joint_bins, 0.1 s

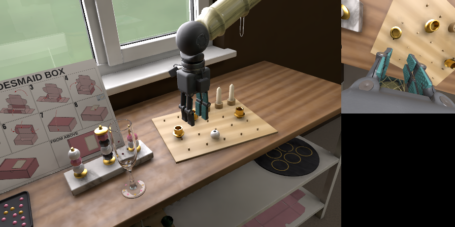R joints 110 41 59 120 94 68 -90, 622 -120 872, 0 0 -100, -27 -96 0, 40. Torso joints 614. Camera 207 423 1286, 59 -62 -51, -75 -65 -8

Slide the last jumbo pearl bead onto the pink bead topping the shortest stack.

128 134 124 133 122 126 128 91 128
